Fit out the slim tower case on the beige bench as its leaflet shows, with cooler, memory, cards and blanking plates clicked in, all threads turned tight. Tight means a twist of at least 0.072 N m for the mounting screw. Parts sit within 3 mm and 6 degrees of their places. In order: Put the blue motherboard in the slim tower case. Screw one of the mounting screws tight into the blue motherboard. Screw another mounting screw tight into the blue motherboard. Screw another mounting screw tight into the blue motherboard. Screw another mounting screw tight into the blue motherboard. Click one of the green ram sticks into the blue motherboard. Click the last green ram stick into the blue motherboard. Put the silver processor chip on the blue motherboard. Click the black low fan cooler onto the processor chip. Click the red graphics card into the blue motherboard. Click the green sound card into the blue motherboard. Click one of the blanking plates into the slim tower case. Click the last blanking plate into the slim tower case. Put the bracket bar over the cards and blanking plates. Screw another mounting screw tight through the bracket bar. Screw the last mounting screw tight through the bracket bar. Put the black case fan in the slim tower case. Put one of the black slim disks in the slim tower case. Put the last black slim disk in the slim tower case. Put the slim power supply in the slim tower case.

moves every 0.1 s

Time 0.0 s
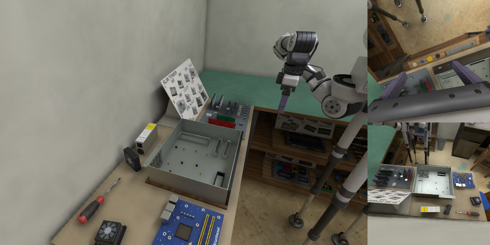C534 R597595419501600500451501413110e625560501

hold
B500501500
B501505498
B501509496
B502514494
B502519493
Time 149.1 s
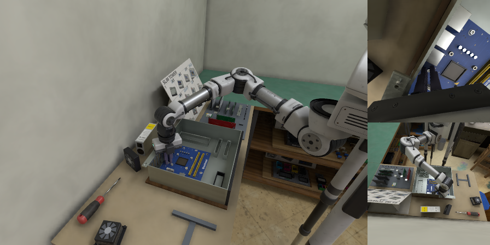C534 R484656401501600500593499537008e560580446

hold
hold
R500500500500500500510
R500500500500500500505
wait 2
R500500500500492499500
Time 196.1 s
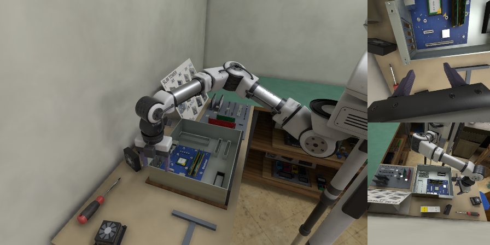C534 R475630368500600500597500475070e544568426

R467500456500496500500
R467500455500496501500
R468500456500496501500
R467501456500496501500
R467501456499495501500
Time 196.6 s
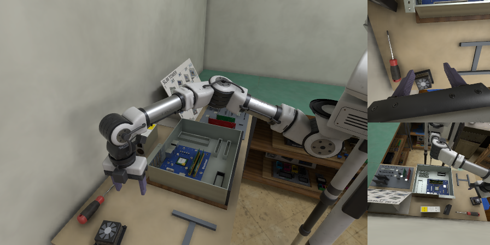C534 R458630344501600500598499482070e529573400

R467502456499495501500
R468504459500496501500
R477516469
R486527481500499501500
R492532493500499501500
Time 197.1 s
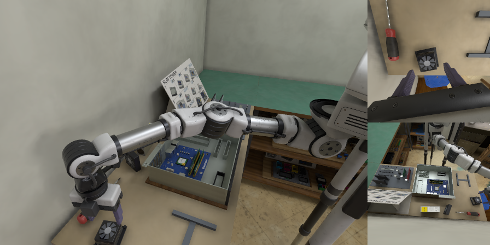C534 R445636326500600500599500488070e523582372

R497528498
R499517500
hold
hold
R500500500
R500501500
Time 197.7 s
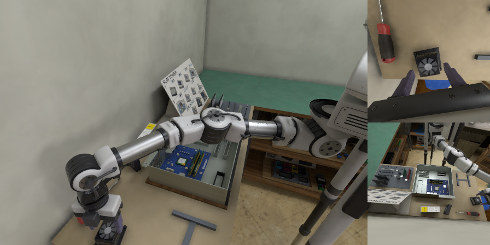C534 R445644325500600500599500489070e522586372

R499506501500502499500
R499512501500503499500
R500516500
R500516500
R500514500
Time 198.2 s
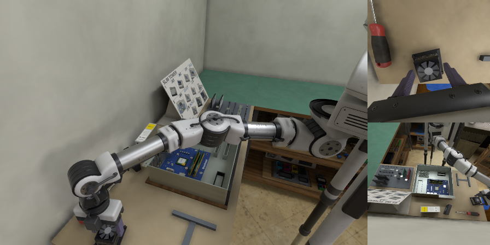C534 R444649325501600500599499486070e522589372

R500513500
R500508500
R500503500
hold
R500500500500500500460
R500500500500500500460
R500500500500500500460
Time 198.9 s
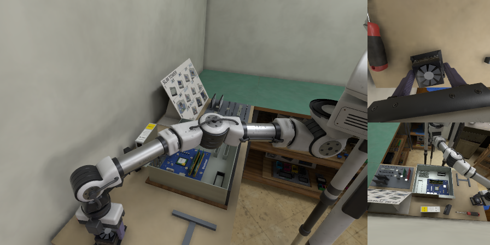C534 R444653325501600500599499486070e521591372

hold
hold
R500500500500500500460
R500500500500500500490
R500500500500500500490
R500500500500500500490
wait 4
R500489500
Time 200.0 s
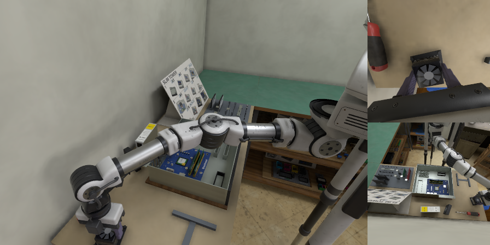C534 R444653325501600500599499486056e521591372

R500477500
R500460499
R502450501
R506447508500497500500
R512453518500493500500
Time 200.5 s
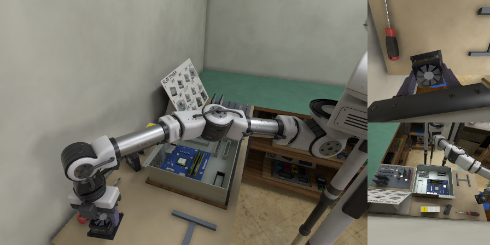C534 R445633327500600500599500487056e523581372

R521468530500486500500
R529484540500479500500
R533494545500476500500
R534498546500476499500
R534500545500476499500
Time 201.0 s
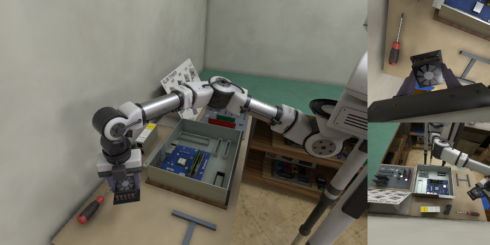C534 R459624347500600500597500522056e530571402

R534501545500476499500
R534500546500477500500
R534500546500477500500e531502548
R534500546500477499500
R533500546500476499500
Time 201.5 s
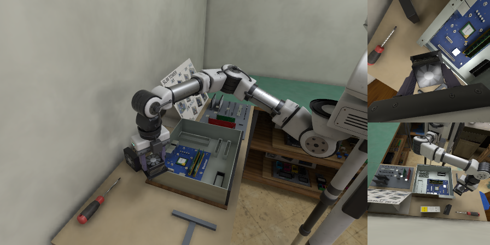C534 R475624368500600500582500557056e545570429

R533500546500476499500
R534500546500477500500
R534501546500477500500
R533504545500477500500
R527514537500481499500
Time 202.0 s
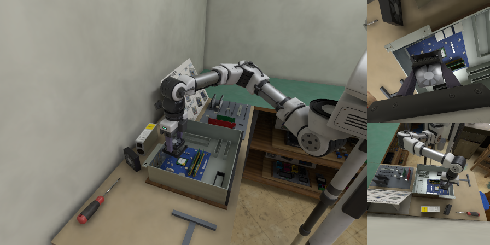C534 R494625395500600500547500588056e566573448

R519525526500486499500
R510534514501492500500
R504537506
R501535502500500500500e499520504
R500529500
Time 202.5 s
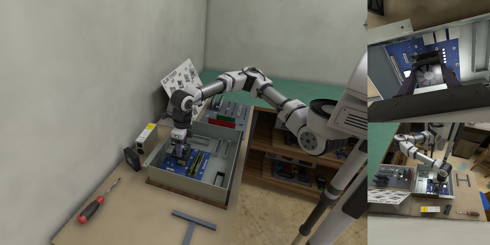C534 R499641403500600500535500594056e573583454

R500517499
hold
R500500500
hold
hold
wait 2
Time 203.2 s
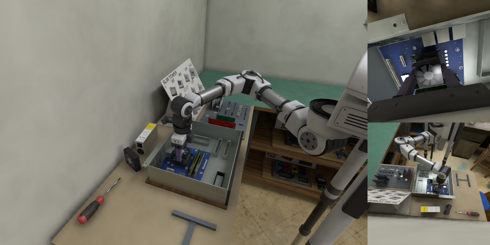C534 R499646403500600500535500594056e572585455

R500504500
R500509500
R500510500
R500507500
R500506500
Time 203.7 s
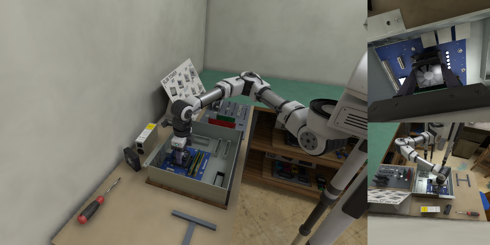C534 R499650403500600500535500594056e572587455

R500506500
R500509500
R500511500
R500512500
hold
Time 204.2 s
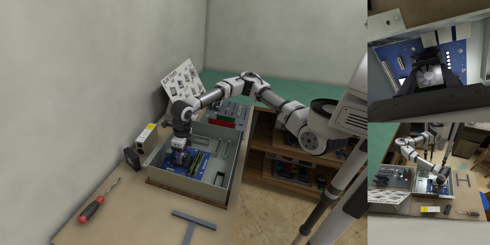C534 R499650402500600500535499594056e572587455

R500511500500500500500
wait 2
R500507500
R500503500
R500500500
R500496500
hold
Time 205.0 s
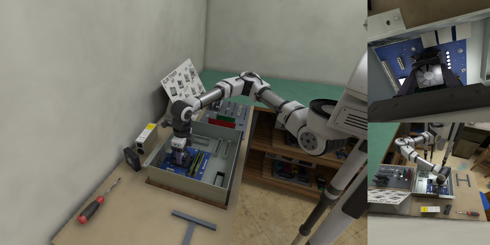C534 R499650402500600500535499594056e572587455

hold
R500497500
R500499500500500500510
hold
hold
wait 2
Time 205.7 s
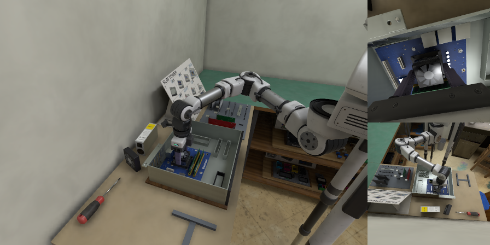C534 R499650402500600500535499594066e572587455

hold
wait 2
R500489500
R501476501
R503462503
R508456507500500500460
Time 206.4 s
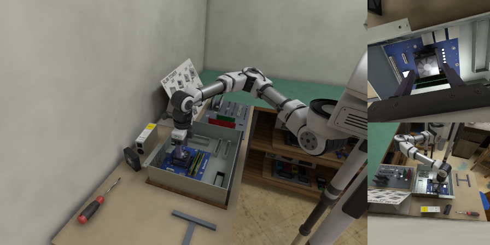C534 R500638403500600500535500594066e573582454

R518464517500500500460
R529479528500500500460
R536492536e546503515
R538498537
R538500537500500499471
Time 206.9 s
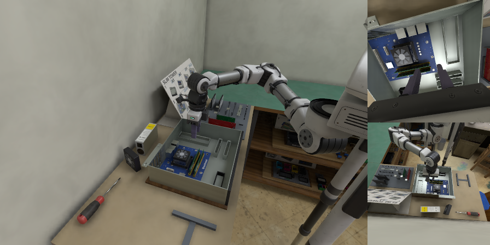C534 R516630420500600500535500594032e593579461

R539500537
R539500538
R538500538
R538501537
R538501537
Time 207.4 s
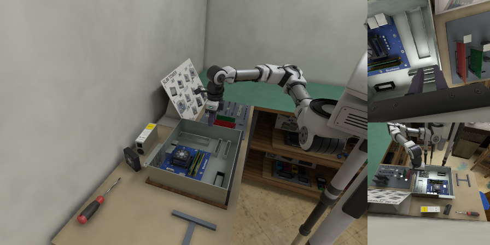C534 R535630440500600500535500594024e619582463

R538500537500501500500e545509493
R538500537e541512492
R537502536e539510490
R533506533e533508490
R521515520e519512494
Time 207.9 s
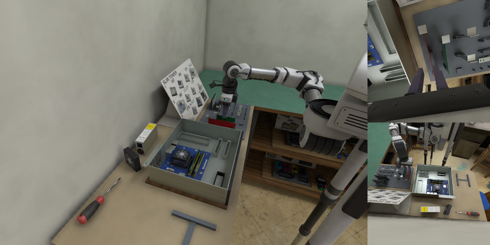C534 R553632458500600500536500593024e641587459

R508521508e508511498
R501516502e501507500
hold
hold
hold
R500506500
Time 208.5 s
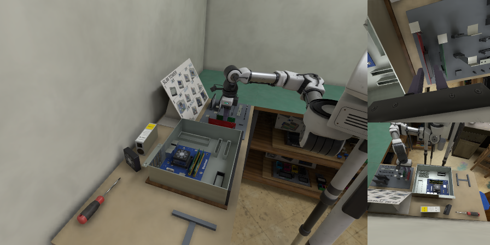C534 R554637459500600500536500593024e644590458

R499512500
R499515500499500499500
R500514500
R500513500500500500500
R500511500
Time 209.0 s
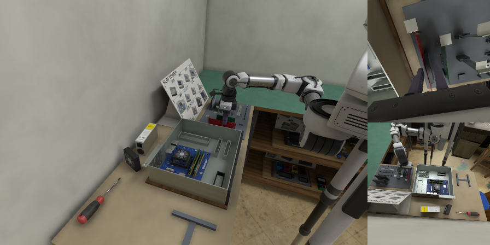C534 R554644459501600499536501593024e643593459

R500507500
hold
hold
R500500500500500500476
hold
hold
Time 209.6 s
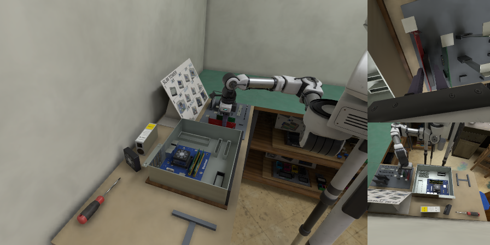C534 R554645459501600499536500593023e644594459

hold
hold
hold
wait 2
R500490500
R500478500
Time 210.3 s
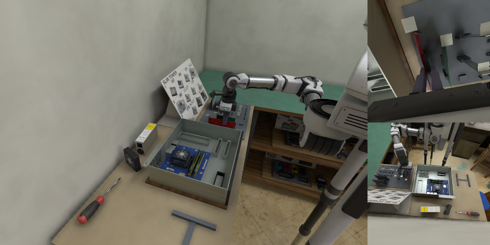C534 R554643459501600499536500593012e644594459

R500463500
R499454498e497468497
R493452490e492458496
R485457481e484463498
R476472470e475476503
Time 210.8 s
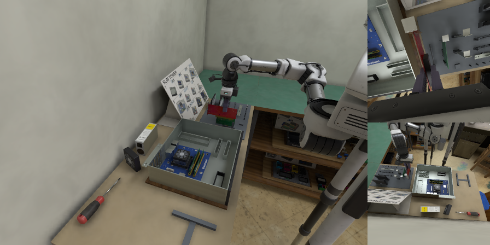C534 R550621454501600500536500593012e640578457

R469487462e468484506
R466497458
R467500458
R467500458e458493505
R467499458e454499505
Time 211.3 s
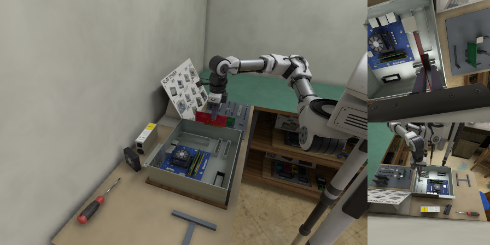C534 R533619432501600500536500593012e620571460

R466500458
R466500458
R467499458
R467499457
R467500458
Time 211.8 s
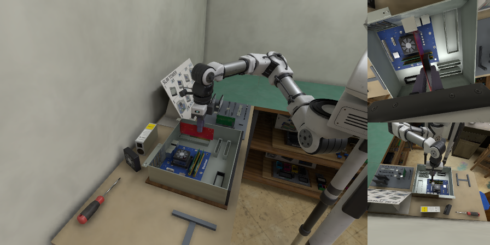C534 R516619409501600500536500593012e594567457

R467500458
R467499458e449503484
R467499457e449506482
R467502458500499500500
R468505460
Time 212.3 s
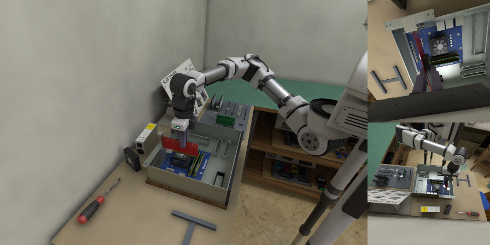C534 R499620386502600500535499593012e568566447

R474514467
R482524477
R491533489
R496536496
R499533500
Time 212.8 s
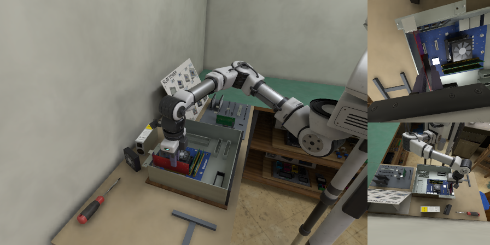C534 R492635378501600500535499594012e556571441

R500527500
R501516500
hold
hold
hold
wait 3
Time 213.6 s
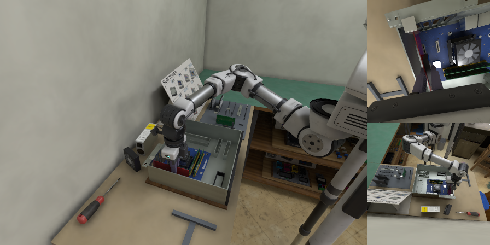C534 R493640378501600500535499594012e556575441

R498500502500498500500
R496501504500496500500
R496501505500495500500
R498500504501496501500
R500500504
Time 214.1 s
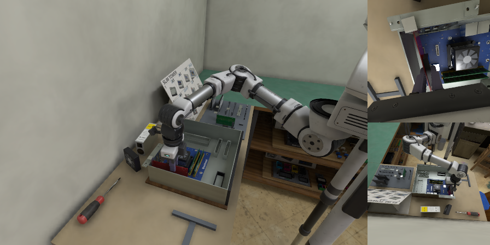C534 R491641380501600501529499596012e556575442

R501500504500500500500
R499501501500504500500
R498501496500507500500
R498502496500506500500
R499504497
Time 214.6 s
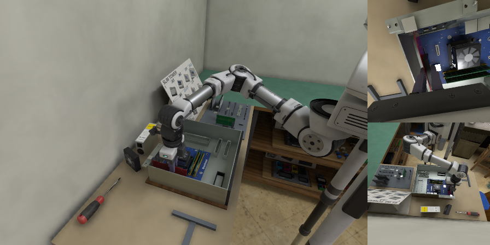C534 R491642379500600501536499593012e555575441

R500506498
R500506499
R500507500
R500509500
R500511500
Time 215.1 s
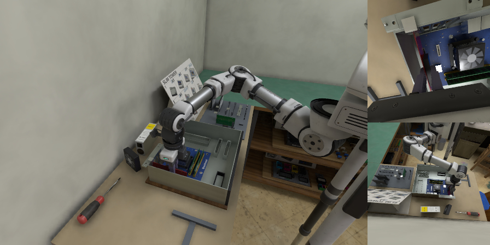C534 R491644379499600501536499593012e555576441

R500513500
hold
R500511500
hold
hold
R500507500
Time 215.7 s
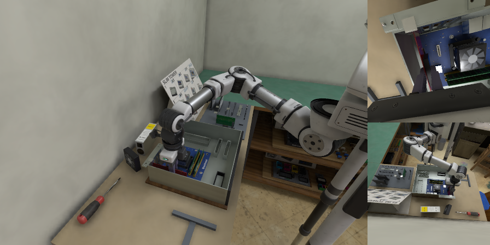C534 R491644379500600500536499593012e555577441

R500503500
R500500500
R500497500
R500496500
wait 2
R500498500
R500500500500500500510
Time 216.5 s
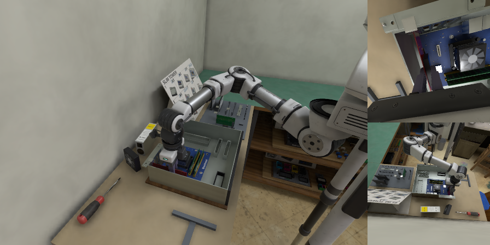C534 R491644379501600500536499593012e555576441

hold
hold
hold
hold
hold
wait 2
